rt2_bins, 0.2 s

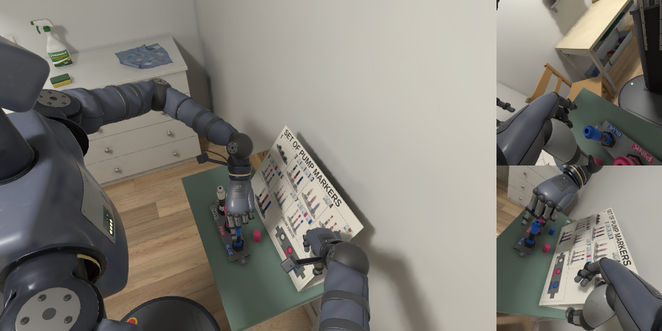R 519 -157 203, 0 0 -100, 34 94 0, 45, tips 15 16 124, 23 77 125, 6 77 125, -10 40 66, -22 40 60. L 398 54 161, 0 0 -100, 44 90 0, 70, tips 15 12 123, 15 -102 125, 6 -43 77, -10 -40 66, -21 -39 60. Camera 243 -423 929, 26 63 -73, 91 -41 -3

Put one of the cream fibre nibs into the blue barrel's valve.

0 128 128 128 128 128 128 134 128 128 128 128 128 128 128 128 128 128 128 128 128 128 128 128 128 128 128 128 128 67 128 128 128 128 128 128 128 128 128 128 128 128 128 128 128
